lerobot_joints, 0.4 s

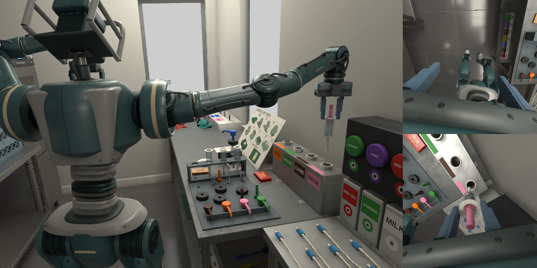R joints 125 82 -91 28 61 -110 -54, 235 -786 372, 0 0 -100, -9 -100 0, 40. L joints 142 41 -102 112 134 -97 70, 322 144 487, 0 0 -100, 0 -100 0, 110. Torso joints 476. Base. Camera -722 -405 595, 96 9 -28, 8 -100 -5
{"right_j1.pos": 125.4, "right_j2.pos": 81.8, "right_j3.pos": -90.8, "right_j4.pos": 27.8, "right_j5.pos": 61.1, "right_j6.pos": -109.7, "right_j7.pos": -54.1, "right_grip.pos": 36, "left_j1.pos": 141.8, "left_j2.pos": 40.8, "left_j3.pos": -101.9, "left_j4.pos": 111.8, "left_j5.pos": 134.3, "left_j6.pos": -97.4, "left_j7.pos": 69.8, "left_grip.pos": 100, "t1.pos": 476.0, "forward.pos": 0.0, "left.pos": 0.0, "turn_left.pos": 0.0}

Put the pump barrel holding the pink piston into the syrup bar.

{"right_j1.pos": 120.8, "right_j2.pos": 83.5, "right_j3.pos": -90.9, "right_j4.pos": 28.8, "right_j5.pos": 65.2, "right_j6.pos": -106.8, "right_j7.pos": -53.4, "right_grip.pos": 34, "left_j1.pos": 141.9, "left_j2.pos": 40.7, "left_j3.pos": -101.9, "left_j4.pos": 111.7, "left_j5.pos": 134.3, "left_j6.pos": -97.4, "left_j7.pos": 69.8, "left_grip.pos": 100, "t1.pos": 476.0, "forward.pos": 0.0, "left.pos": -0.1, "turn_left.pos": 0.0}
